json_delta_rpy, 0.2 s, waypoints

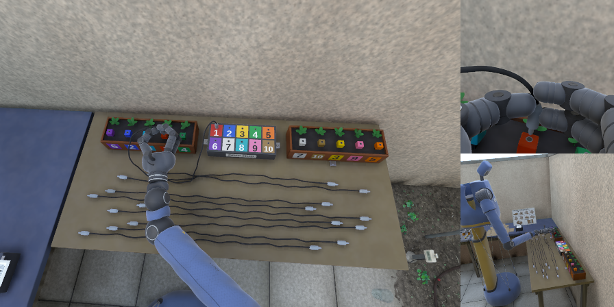R 864 -8 153, 99 11 -1, 11 -99 13, 0, tips 0 -13 158, 15 5 158, -15 12 160. Base. Camera 423 -278 927, 40 2 -91, 2 -100 -1

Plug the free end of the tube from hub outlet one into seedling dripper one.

{"arm": {"position": {"x": 4.2, "y": 0.6, "z": -11.0}, "rotation": {"roll": -0.6, "pitch": 1.8, "yaw": -0.8}, "thumb": {"thumb_x": 0.0, "thumb_y": 13.9, "thumb_z": -9.1}, "index": {"index_x": 0.0, "index_y": -7.2, "index_z": -4.6}, "middle": {"middle_x": 0.0, "middle_y": -13.7, "middle_z": -7.2}}, "base": {"forward": 0.0, "left": 0.1, "turn_left": 0.0}}
